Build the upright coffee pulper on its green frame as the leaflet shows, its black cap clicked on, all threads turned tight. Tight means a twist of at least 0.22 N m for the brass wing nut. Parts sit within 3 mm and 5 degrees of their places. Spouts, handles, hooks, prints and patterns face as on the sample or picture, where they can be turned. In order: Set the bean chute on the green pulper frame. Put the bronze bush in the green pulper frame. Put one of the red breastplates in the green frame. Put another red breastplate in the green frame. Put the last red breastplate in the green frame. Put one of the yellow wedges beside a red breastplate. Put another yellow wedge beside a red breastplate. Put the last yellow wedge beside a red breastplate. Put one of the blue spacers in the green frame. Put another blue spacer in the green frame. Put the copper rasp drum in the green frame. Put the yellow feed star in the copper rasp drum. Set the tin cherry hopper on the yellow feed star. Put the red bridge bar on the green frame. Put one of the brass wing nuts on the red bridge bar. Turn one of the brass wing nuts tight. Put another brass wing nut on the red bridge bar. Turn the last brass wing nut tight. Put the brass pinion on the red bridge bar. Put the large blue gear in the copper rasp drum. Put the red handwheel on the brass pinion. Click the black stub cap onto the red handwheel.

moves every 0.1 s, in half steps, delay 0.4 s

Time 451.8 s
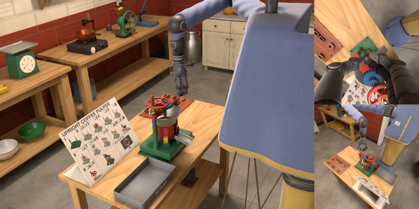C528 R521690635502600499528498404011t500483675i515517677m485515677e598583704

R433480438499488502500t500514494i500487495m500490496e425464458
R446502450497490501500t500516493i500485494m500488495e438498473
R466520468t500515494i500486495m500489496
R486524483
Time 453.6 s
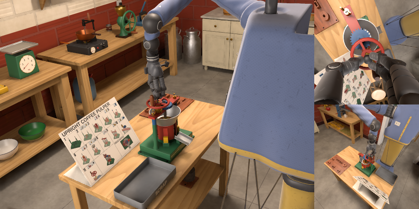C528 R492682611503600498546497411011t500482675i515517677m485515677e559559686

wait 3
R502504496
R502508496499502502500
R502510496
R502508496500500500500
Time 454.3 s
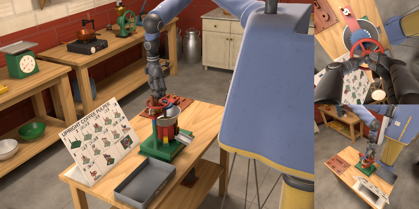C528 R493682611503600498546497411011t500482675i515517677m485515677e559559686

R500508496
R500508496t500516494
R502506496t500514494i500487495
hold
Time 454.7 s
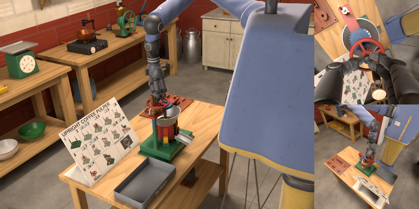C528 R493684611502600498545497411011t500482675i515517677m485515677e559560687

Rt500515494i500486495
Rt500518492i500485494m500488495
Rt500520491i500483493m500486494
Rt500521490i500482493m500485494
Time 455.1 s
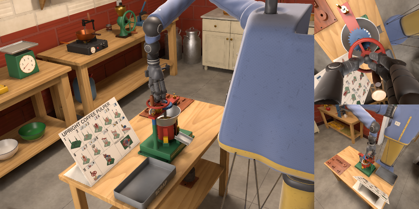C528 R493686611503600498546497411011t500482675i515517677m485515677e558562687

Rt500525488i500478491m500482492
R502504496t500532482i500473487m500476488
R502508496i500472486m500475488
R502512496t500533481
R502516496i500472487
R501520498m500474488
R501524498
R502526496
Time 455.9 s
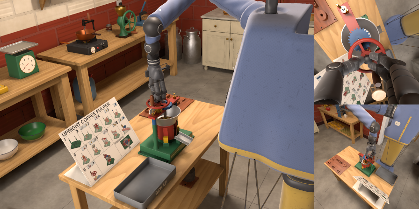C528 R493686611503600498546497411009t500483675i515516677m485515676e558562687

R502530496
R502532496
R502534496
R502536496
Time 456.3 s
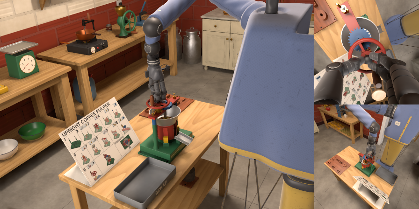C528 R493687611503600498546497411009t500484674i515516677m485515676e558563687

hold
R502534496
hold
R502532496
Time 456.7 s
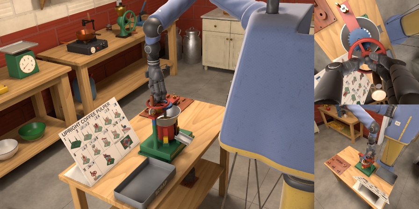C528 R493687611503600497546496411008t500484673i515516676m485514676e558563687

R502526496e496510500
R502518496
R502508496
R502498496
R502496496
R502494496
hold
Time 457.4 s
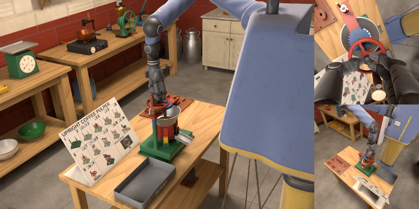C528 R493687611503600497546496411009t500484674i515516676m485514676e558562687

hold
Rt500517493i500485495m500486495
R502494496t500501500i500499500m500499500
Rt500499500i500501500m500501500
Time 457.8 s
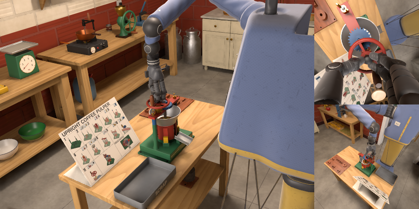C528 R493687611503600497546496411009t500484674i515516677m485515676e558562687

Rt500498499i500503499m500503499
Rt500497499i500504499m500504499
Rt500497499
Ri500503500m500503500
Rt500501500i500501500
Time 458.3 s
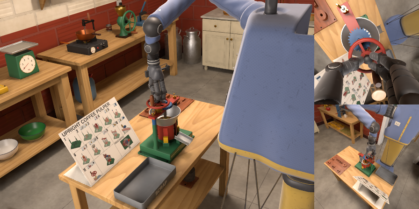C528 R493686611503600498546497411012t500482675i515517678m485516677e558562687

Rt500501500
Rt500499501i500502501m500503501
Rt500496502m500504501
Rt500495502i500503501
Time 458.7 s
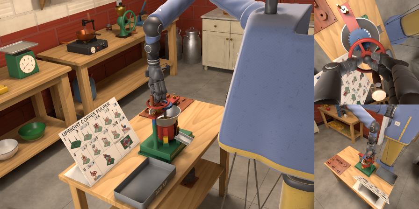C528 R493686611503600498546497411020t500478674i515522677m485520677e558561687

hold
R500488496
R500470496
R502446496t500499500
R502426496e525458498
R502418496e528436491
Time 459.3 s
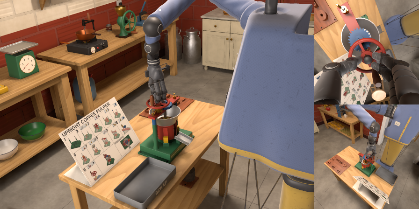C528 R493686611503600498546497411026t500475676i515524678m485524677e558562687

R502420496e527420479
R501428498e527434483
R499442497e523460493
R499460497
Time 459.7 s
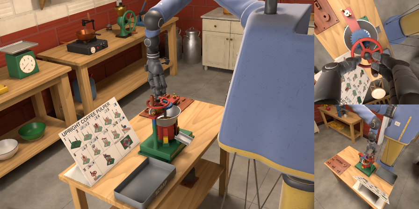C528 R493679611503600498546497411028t500474676i515525678m485524677e561556686

R501476498
R501486498
hold
hold
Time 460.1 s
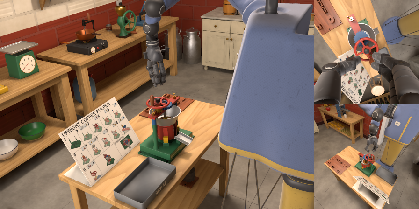C528 R493662611502600498546497411028t500474676i515525678m485524677e566542683

hold
hold
hold
hold
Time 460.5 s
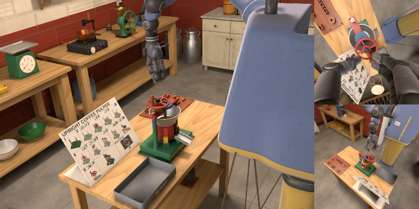C528 R493659611503600498546497411028t500474676i515525678m485524677e567540682

hold
hold
hold
hold
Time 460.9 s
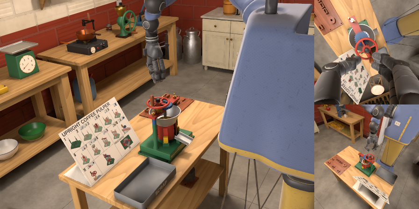C528 R493659611503600498546497411028t500474676i515525678m485524677e567540682

hold
hold
hold
hold
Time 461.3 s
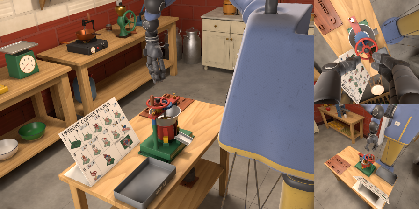C528 R493659611503600498546497411028t500474676i515525678m485524677e567540682

done
